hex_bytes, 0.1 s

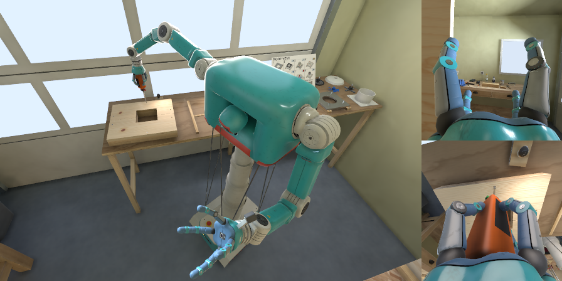R -453 689 1239, -4 100 1, 78 4 -63, 35, tips 0 -24 122, 25 0 121, 0 24 121, -24 0 122. L -15 491 166, -78 -51 -35, 9 -65 76, 126, tips 0 73 123, 73 0 123, 0 -73 123, -73 0 123. Base. Camera 910, 2 70 71, 100 -3 0

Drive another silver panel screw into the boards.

800802823800800800D77800800800800800800800800800800800800800800800800800800000800800800800800800800800800800800800800800800
